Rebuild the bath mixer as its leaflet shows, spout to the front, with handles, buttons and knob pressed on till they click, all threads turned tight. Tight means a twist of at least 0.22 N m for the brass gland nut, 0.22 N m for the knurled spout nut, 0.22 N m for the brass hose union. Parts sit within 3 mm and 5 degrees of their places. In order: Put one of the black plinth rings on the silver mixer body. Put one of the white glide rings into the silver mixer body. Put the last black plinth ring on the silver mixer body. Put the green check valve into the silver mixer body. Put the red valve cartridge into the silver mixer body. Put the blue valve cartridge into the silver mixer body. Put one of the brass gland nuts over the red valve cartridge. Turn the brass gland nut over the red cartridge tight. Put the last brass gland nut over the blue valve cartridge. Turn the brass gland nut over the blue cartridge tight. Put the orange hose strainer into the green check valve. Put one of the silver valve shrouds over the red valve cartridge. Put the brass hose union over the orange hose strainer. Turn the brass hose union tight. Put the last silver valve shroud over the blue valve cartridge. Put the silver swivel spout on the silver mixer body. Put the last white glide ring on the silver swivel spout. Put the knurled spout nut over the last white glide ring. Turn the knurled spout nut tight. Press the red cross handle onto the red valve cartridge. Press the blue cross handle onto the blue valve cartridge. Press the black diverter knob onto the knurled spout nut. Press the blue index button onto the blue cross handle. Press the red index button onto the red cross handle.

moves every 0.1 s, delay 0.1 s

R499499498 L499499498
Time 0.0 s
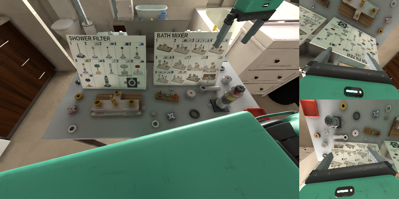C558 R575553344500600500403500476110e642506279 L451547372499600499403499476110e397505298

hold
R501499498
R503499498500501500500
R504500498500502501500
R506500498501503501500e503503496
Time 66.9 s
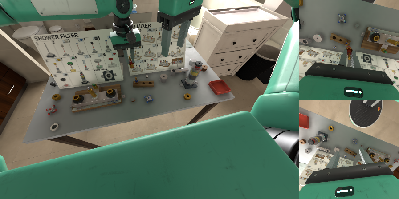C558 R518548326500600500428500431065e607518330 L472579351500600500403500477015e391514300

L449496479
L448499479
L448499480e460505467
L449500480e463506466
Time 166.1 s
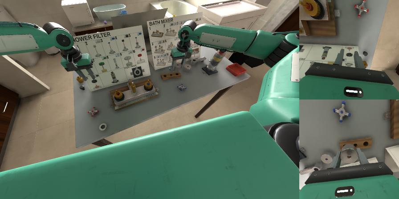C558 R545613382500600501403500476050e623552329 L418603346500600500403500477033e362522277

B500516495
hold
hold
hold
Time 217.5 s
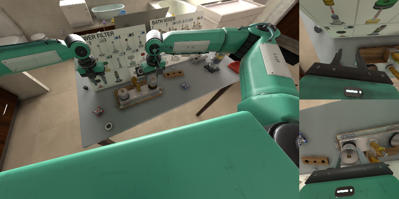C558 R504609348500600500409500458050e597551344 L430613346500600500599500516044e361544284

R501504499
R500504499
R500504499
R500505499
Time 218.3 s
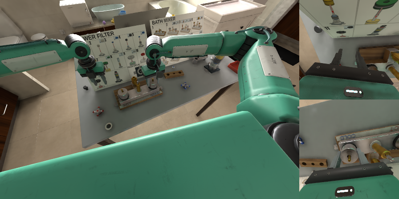C558 R504614348500600500409500458050e597553344 L430613346500600500599500516044e361544284

R500503499
R500503499
R500499499
hold
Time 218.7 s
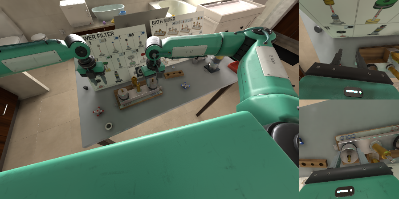C558 R504614348500600500409500458050e597554344 L430613346500600500599500516044e361544284

hold
hold
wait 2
R501499499500500500511
hold
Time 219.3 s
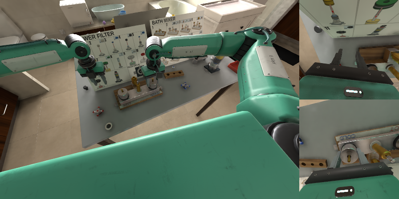C558 R504614348500600500409500458050e597554344 L430613346500600500599500516044e361544284

hold
hold
R500493499
R500482499
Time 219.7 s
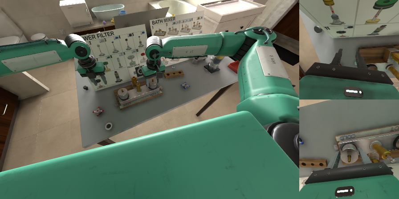C558 R504614348500600500409500458061e597553344 L430613346500600500599500516044e361544284

R500468499500504500500
R500455499500512500500
R500447499501523500500
R500445499500535500500e499469497
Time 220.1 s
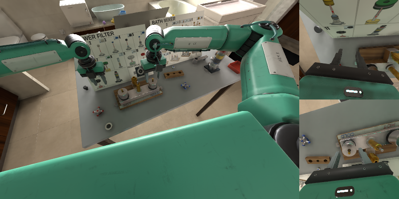C558 R504599348500600500405500469061e597545343 L430613346500600500599500516044e361544284

R502447501500542500485
R505450503500544500500
R510458507500544500500
R517467513500544500500
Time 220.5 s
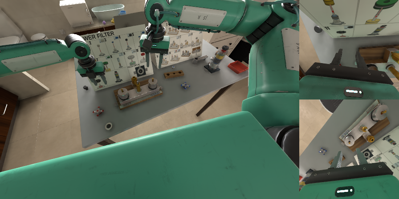C558 R505580349500600500402500521046e598535342 L430613346500600500599500516044e361544284

R525476519500545500500e517487489
R532484524500545500500e522491487
R537492528500544500500e525497486
R541497531500545500500
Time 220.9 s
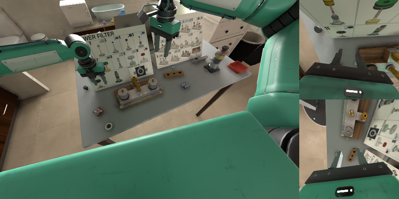C558 R516569358499600500442500581046e607530335 L430613346500600500599500516044e361544284

R543500533500545499500
R543502533500544499500
R541506533501544500500
R539510531501544500500e514504491
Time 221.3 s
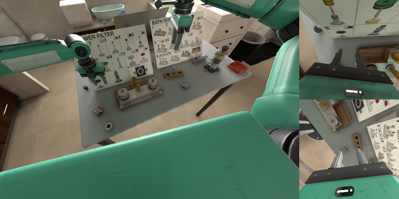C558 R534569372499600499504501600046e617532330 L430613346500600500599500516044e361544284

R539515530501545499500
R538518529500544499500
R537523528500544499500
R535526528501544499500
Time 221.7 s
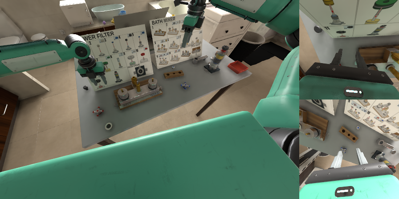C558 R549575384500600500558501581046e621534327 L430613346500600500599500516044e361544284

R535528527501544500500
R536528527501544500500e503510500
R536528528501544499500e500509502
R536527528501545499500e498507503
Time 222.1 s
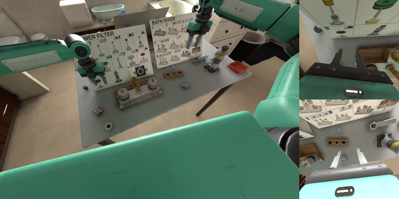C558 R566589398499600500598501521046e624540325 L430613346500600500599500516044e360544284

R535528527500544500500
R535528528501544500500
R535528527501544499500
R535527527501544499500
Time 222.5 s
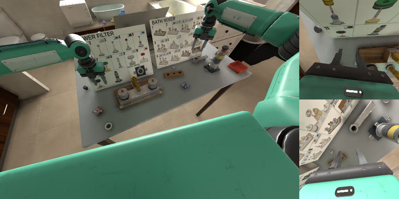C558 R581601411499600500590501457046e623544327 L430612346500600500599500516044e360544284

R533527526501542499500
R530528525501541499500
R522525518501530500500
R511520509501515500500
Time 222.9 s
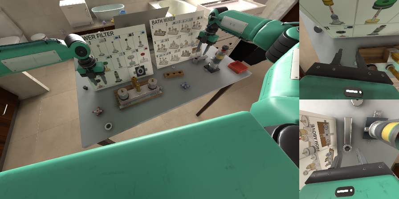C558 R594612421500600500555500417046e619548331 L430612346500600500599500516044e360544284

R502512502
R499505499
R498501499
hold
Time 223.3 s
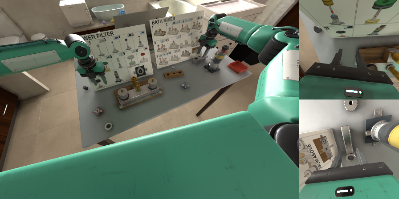C558 R597618423499600500543501410046e617551332 L430612346500600500599500516044e360544284

hold
hold
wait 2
R499498498
R498497498
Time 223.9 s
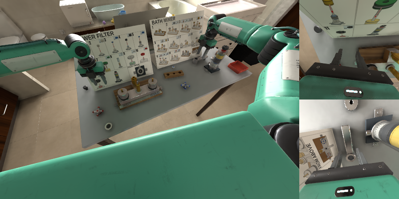C558 R596619423500600500544501410046e617551332 L430612346500600500599500516044e360544284

hold
R499498498
hold
hold
R500508499
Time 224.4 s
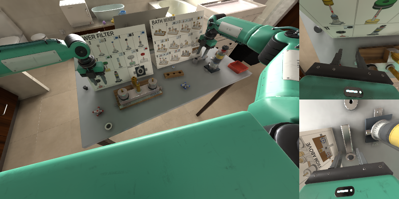C558 R596618423500600500544501410046e617551332 L430612346500600500599500516044e360544284

R500517499499501499500
R500521498
R500517498
R501509498
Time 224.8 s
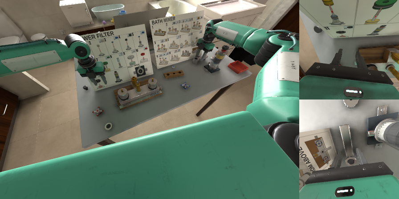C558 R596626423500600499543499410046e616554333 L430613346500600500599500516044e360544284

R500502499
hold
R499498499500500500460
R499498498500500500460
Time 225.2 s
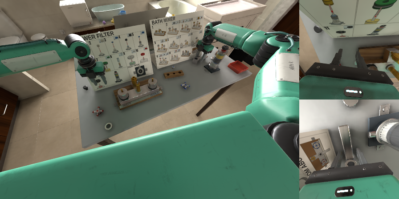C558 R597627423500600499543499410045e616555333 L430612346500600500599500516044e360544284

R499499498500500500465
hold
hold
hold
R498487498501500500500e498493501
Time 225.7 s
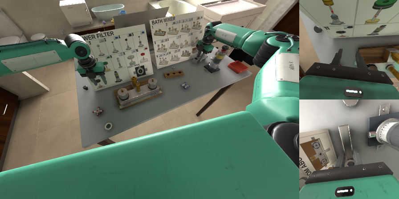C558 R596627423500600499543499410026e616555333 L430612346500600500599500516044e360544284

R495474495501497500500e502486499
R487463488501481500500
R478459480500464500500
R472458476500456500500
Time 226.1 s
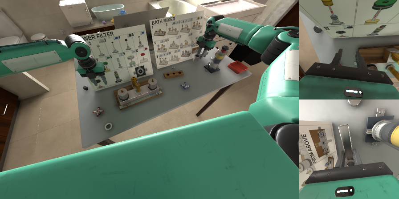C558 R593617420500600500559500419026e619550331 L430613346500600500599500516044e360544284

R470459475499455500500
R470461475499455500500
R468461475499453500500
R468463474500453501500e501486497
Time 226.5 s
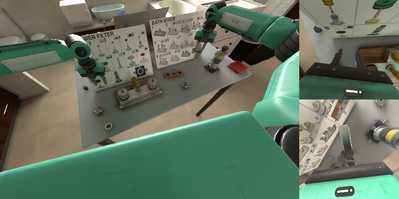C558 R579599408501600500598500482026e624543326 L430613346500600500599500516044e360544284

R468467473500454501500
R466472471499454500500
R463478469499454500500
R460485468500453500500
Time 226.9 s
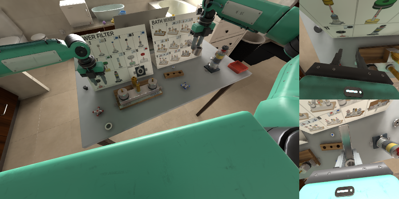C558 R565588397500600500588500548026e625539325 L430613346500600500599500516044e360544284

R460491467500454500500
R459494466499454500500e492496506
R458497464499454500500e489494508
R457498464499454501500
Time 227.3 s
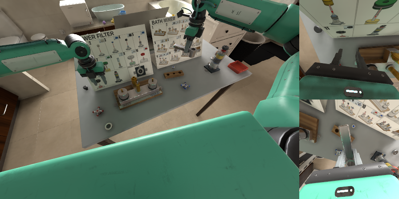C558 R549586383501600500539499592026e623538326 L430613346500600500599500516044e360544284

R457498465500454501500
R458498465500454501500
R458499465499454500500
R458499464499454500500e475496516
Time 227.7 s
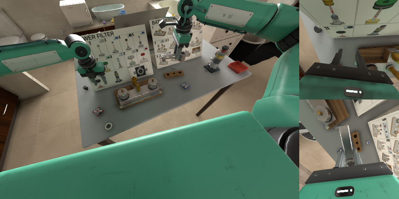C558 R531586368500600501472500596026e616537331 L430613346500600500599500516044e360544284

R458498465499455500500e476494515
R458497465500455500500
R458498464500455500500
R459499465499455501500
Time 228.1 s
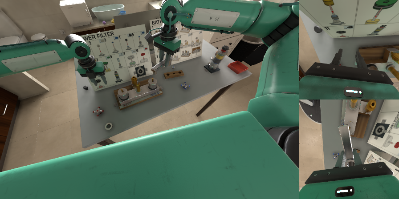C558 R513586354501600501418500558026e605536338 L430613346500600500599500516044e361544284

R459499465499454501500e464499516
R460499465499454500500e462497515
R460498465500455500500
R462501467500457500500
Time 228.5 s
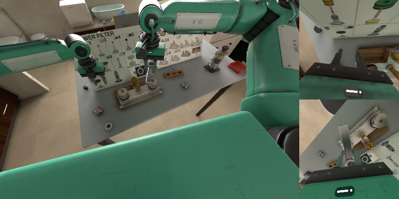C558 R498586341500600500400500502026e593535343 L430613346500600500599500516044e361544284

R466505471500461500500
R479510481499476500500
R492514492
R500510498500499501500
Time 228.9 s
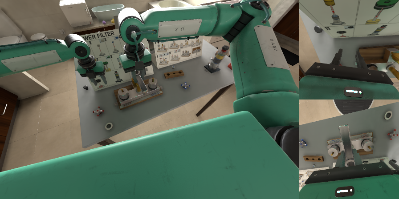C558 R487589331501600500409501458026e578537348 L430613346500600500599500516044e361544284

hold
hold
hold
hold
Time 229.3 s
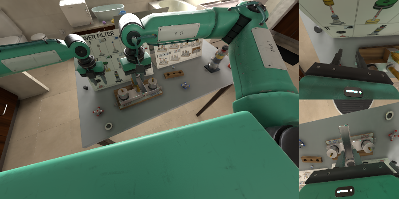C558 R487591331500600500409500458026e578538348 L430612346500600500599500516044e361544284

hold
R502499500
hold
R502499500
hold
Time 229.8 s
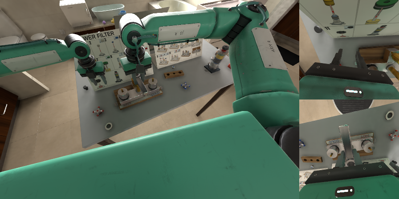C558 R487592331500600500409500458026e578539348 L430612346500600500599500516044e361544284

hold
hold
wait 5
R501504498
R501510497500499501500
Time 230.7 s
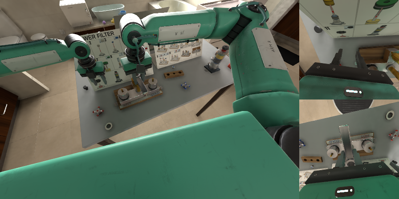C558 R487592331500600500409500458026e578539348 L430612346500600500599500516044e361544284

R501513498e503507501
R501511499e502506501
R501506499e501504501
Re499500500
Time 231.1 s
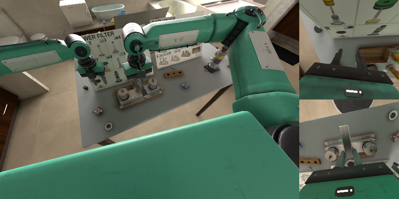C558 R487598331499600500410499457026e579541348 L430613346500600500599500516044e361544284

hold
hold
hold
R501500499
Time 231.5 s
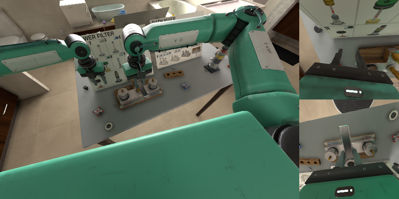C558 R487598331499600500410499457026e579541348 L430613346500600500599500516044e361544284

R501502499
R501503499
R501502499
R501502499
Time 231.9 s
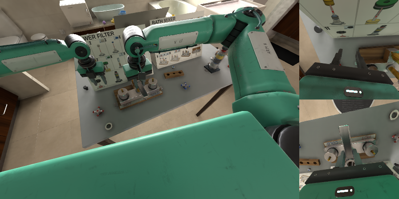C558 R487599331499600500410499457026e579542348 L430613346500600500599500516044e361544284

R501503499
R501503499
R501502499
hold
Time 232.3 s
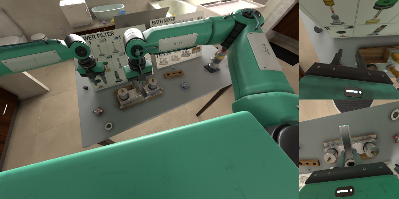C558 R487601331499600500410499457026e579543348 L430613346500600500599500516044e361544284

hold
hold
R500506499
R501514499
R501520498
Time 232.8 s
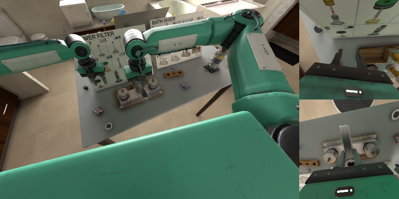C558 R487603331499600500410499457026e579545349 L430613346500600500599500516044e361544284

R501520499
R501518498
R501513499
R501507499
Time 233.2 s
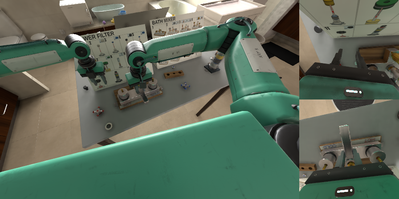C558 R487612331499600500410499457026e579550349 L430613346500600500599500516044e361544284

hold
hold
R501500499500500500511
hold
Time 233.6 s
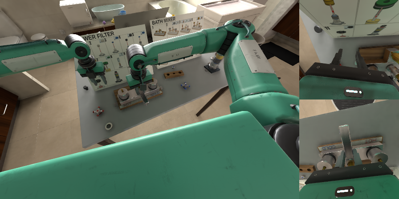C558 R487613331499600501410499457026e579550349 L430613346500600500599500516044e361544284

hold
hold
R500493499 L499499497500495500500
R500481499500500499500 L496499494500487500500
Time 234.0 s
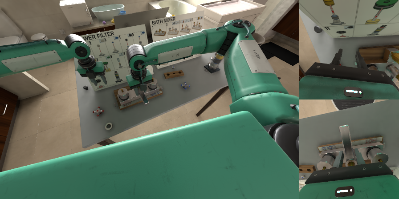C558 R487613331499600501410499457037e579550349 L430613346500600500599500516044e361544284

R507472502 L493499489500476500500
R520467507499502499500 L490499484500465500500
R534472513499504499500 L488498482500458500500e488499484
R544481517500505500500 L488498482500456500500e488498483
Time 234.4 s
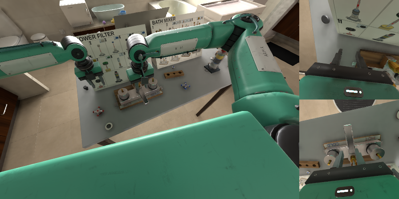C558 R493601333500600500409500459037e587544347 L426613341500600500584500554044e357544278

R550493519500505500500 L488499482500456499500e489496482
R552502520500506500500 L488500482500456499500
R550509520500506500500e547507477 L488499482499457500500
R548516519500506500500 L487499482499456500500
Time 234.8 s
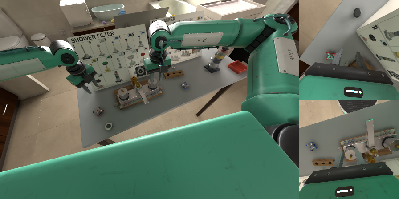C558 R510599341500600500406500465037e603545340 L421612335500600501542499591044e352543272

R545522517500505499500 L487499482500456500500
R543525516500505499500 L487500481500457499500
R536522514500505499500 L487499482500457499500e491501481
R525515510501504500500 L488499483499459500500e493499484
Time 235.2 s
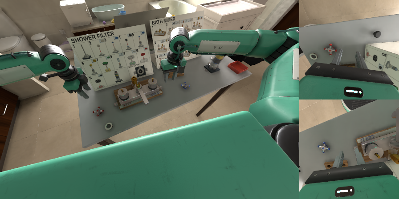C558 R530608349500600499404500473037e621550330 L416612327500600501479499598044e348544264

R514508505 L490499485499465500500e494499486
L492500489500475500500e496502490
R501500500 L495499494500486500500e498501495
L498500497500494500500e500499499
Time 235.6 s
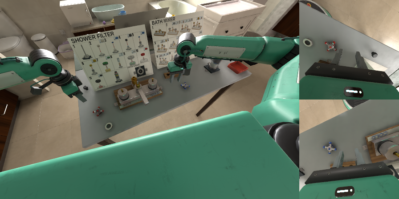C558 R537613352500600500403500476037e626552326 L411613321500600501433499574044e345545257

hold
L501498499
hold
hold
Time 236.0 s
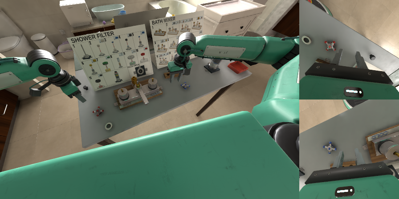C558 R537612352500600500403500476037e626552326 L411612321500600500431499572044e345544256

hold
R499499499
hold
hold
hold
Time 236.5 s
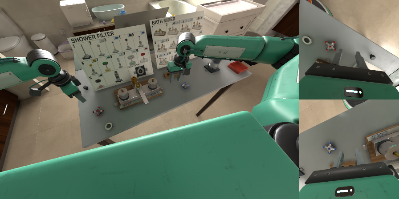C558 R537612352500600500403500476037e626552326 L411612321500600500431499572044e345544256

B499497501
B498488506
B496475512
B493462518
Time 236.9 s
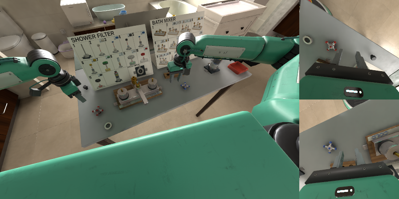C558 R537612352500600500403500476037e627552325 L411613321500600500431500572044e345544257

B491452523
B490444527
B490439530
B490436531
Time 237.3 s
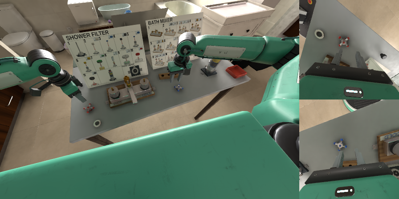C558 R537612352500600500403500476037e624552324 L411612321500600501431499572044e342544258

B490439530
B490443528
R499499498 B491450525
B493460519
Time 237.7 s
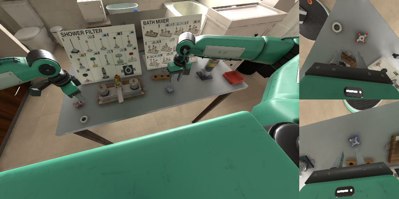C558 R536612352500600500403500476037e625552326 L410612321499600500431499572044e344544256

R498499499 B495472513
B498485507
hold
hold
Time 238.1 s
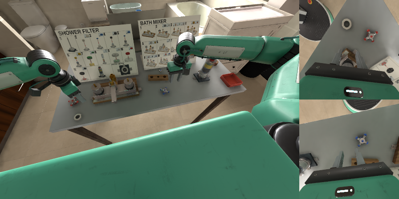C558 R536613352500600500403500476037e624552326 L410612321499600500431499572044e343544256

hold
hold
hold
hold
